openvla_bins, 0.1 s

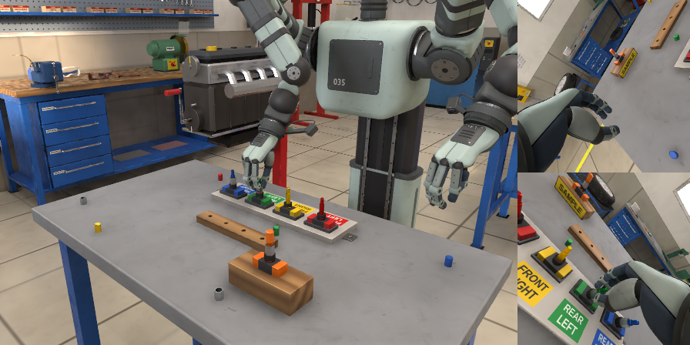R 4 29 961, 1 94 33, -69 25 -68, 6, tips 12 31 104, 20 51 105, 4 50 105, -8 36 47. L 290 39 654, 1 94 34, 84 -19 51, 22, tips 12 -22 105, 20 -56 105, 5 -56 105, -9 -34 55. Base. Camera 411, 0 -94 -34

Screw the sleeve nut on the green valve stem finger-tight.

128 128 128 129 165 140 0 128 128 128 128 128 128 128 128 128 128 128 128 128 128 128 128 128 128 68 128 128 128 128 128 128 128 128 128 128 128 128 128 128 128
